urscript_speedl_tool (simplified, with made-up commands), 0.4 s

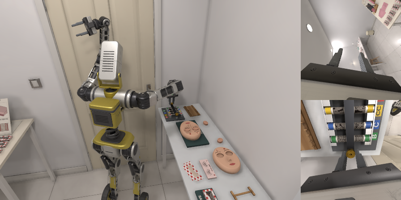R 176 893 1457, 0 100 0, -94 0 -34, 26. L -486 175 1216, -77 15 -62, 30 94 -15, 50. Base. Camera 960, -2 51 86, 100 3 0

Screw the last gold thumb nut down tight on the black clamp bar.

right: speedl(in_tool([0.001, 0.002, 0.000, 0.00, 0.00, 0.02]), a=5)
right: rq_move(172)
left: speedl(in_tool([0.000, 0.000, 0.000, 0.00, 0.00, 0.00]), a=5)
left: rq_move(139)
set_base([0.000, 0.000, 0.000])
